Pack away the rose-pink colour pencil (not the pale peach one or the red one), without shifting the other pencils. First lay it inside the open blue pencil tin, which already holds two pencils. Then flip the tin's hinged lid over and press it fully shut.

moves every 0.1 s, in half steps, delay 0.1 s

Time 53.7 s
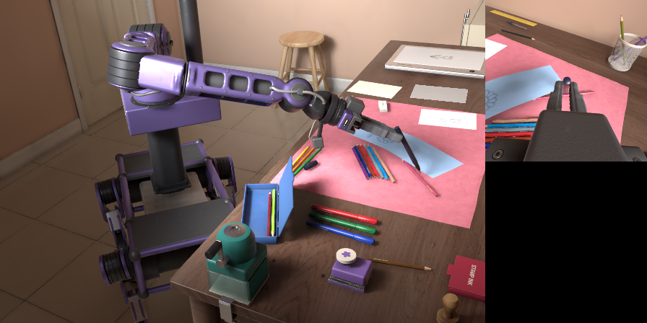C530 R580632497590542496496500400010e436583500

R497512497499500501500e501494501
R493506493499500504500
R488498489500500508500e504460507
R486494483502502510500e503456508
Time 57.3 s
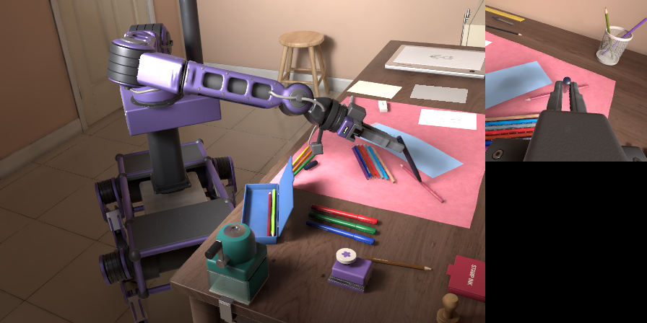C530 R579633488589545491490500400010e437581501

R497484506
R503490517500498497500
R510502524500496494500e498524496
R509512517500496494500e501526496
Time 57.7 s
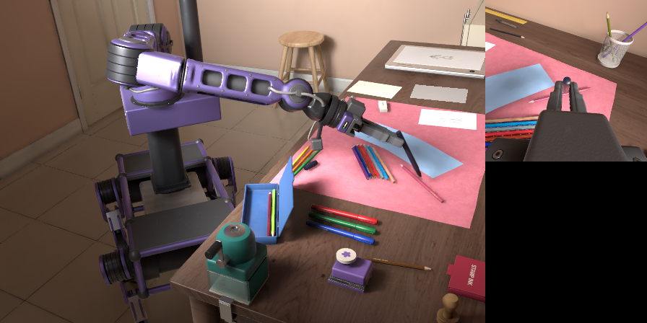C530 R579631490589544492491500400010e436581501

R503514508e501512499
R496512499501500501500e501494501
R493504493500502506500e502474504
R488498483499502507500e504462507
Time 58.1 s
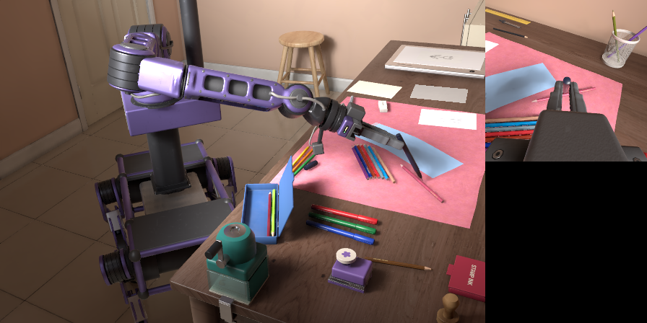C530 R579634491590543493492500400010e436584500

R488496480500504508500e503460508
R485496478502504510500e500464508
R485494478502504510500e500474506
R485496475502504510500e497478506
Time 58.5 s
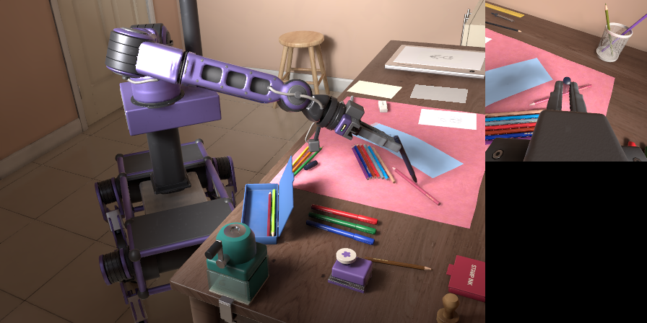C530 R576633487587549491490500401010e437576502

R487498479500504508500e499484504
R491498489500502506500e500492503
Re499496501
hold
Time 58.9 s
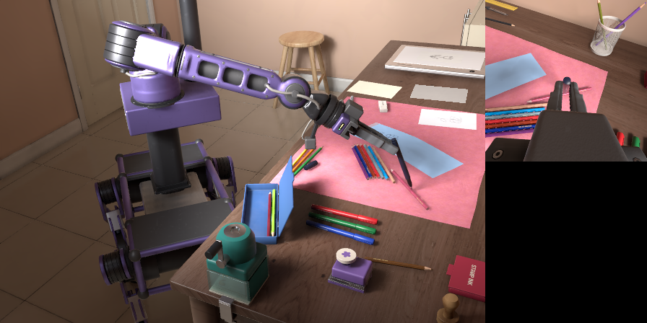C530 R574632483584554490488500401010e437573503

hold
R504502490500502497500
R508502477500504494500e500522494
R509502464498506493500e498528493
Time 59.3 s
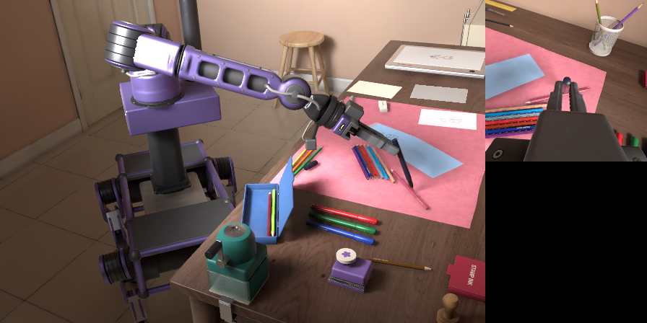C530 R575632482584553489487500401010e437573503

R505502455497510492500e501528493
R503502459498510493500e500524494
R501502467500508494500
R494500477500506500500
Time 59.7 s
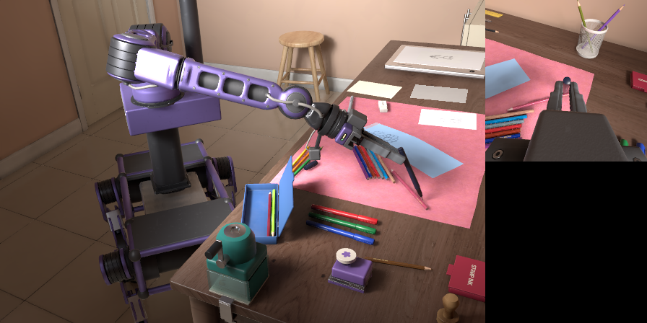C530 R576633474586548483481500402010e437579501

R488498486500504506500
R486496489502502510500
R484496490505502513500
R481496493503504514500
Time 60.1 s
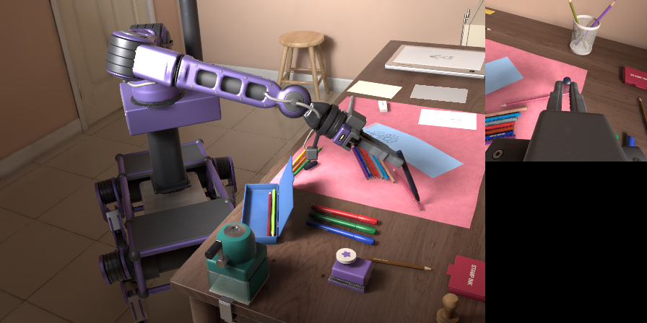C530 R573633470583552481478500402010e436578501

R477496495502504513500
R474496498503502511500
R470498499504502510500
R470498502503500508500
